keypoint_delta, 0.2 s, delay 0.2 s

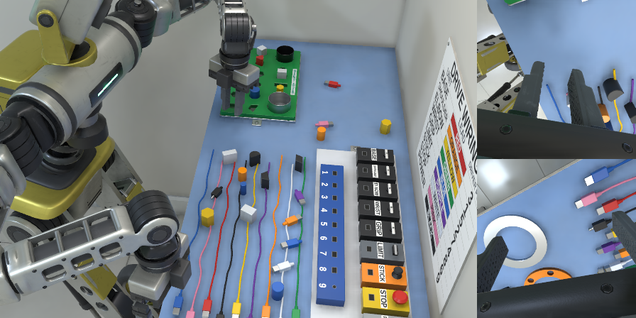R -120 818 522, 0 100 0, 36 0 93, 110. L -16 860 1083, -5 100 -7, 80 0 -60, 27. Base. Camera 1800, 0 69 72, 100 0 0

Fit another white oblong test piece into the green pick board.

R500500500500500500500500500 L491523404488501499529500530 B500500500
